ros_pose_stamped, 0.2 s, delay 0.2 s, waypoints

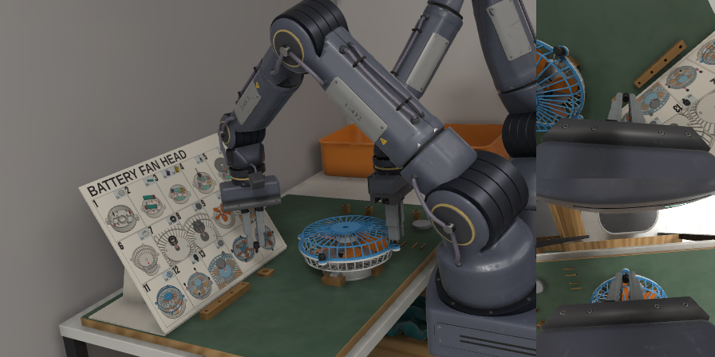R 290 -32 112, 0 0 -100, -2 100 0, 11. L 528 98 115, 0 0 -100, 75 66 0, 11. Base. Camera -223 1109 590, 55 -79 -27, -83 -54 -11
right_pose: {position: {x: 0.2902, y: -0.0317, z: 0.1115}, orientation: {x: 0.010, y: -1.000, z: 0.000, w: 0.001}}
right_gripper: {position: 0.0110}
left_pose: {position: {x: 0.5279, y: 0.0979, z: 0.1151}, orientation: {x: 0.412, y: 0.911, z: 0.002, w: 0.001}}
left_gripper: {position: 0.0110}
base: {forward: 0.0000, left: 0.0000, turn_left: 0.000}

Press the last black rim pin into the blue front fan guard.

right_pose: {position: {x: 0.2901, y: -0.0317, z: 0.1120}, orientation: {x: 0.010, y: -1.000, z: -0.001, w: 0.001}}
right_gripper: {position: 0.0000}
left_pose: {position: {x: 0.5046, y: -0.0128, z: 0.1251}, orientation: {x: 0.046, y: 0.999, z: -0.001, w: -0.003}}
left_gripper: {position: 0.0000}
base: {forward: 0.0000, left: -0.0005, turn_left: 0.000}
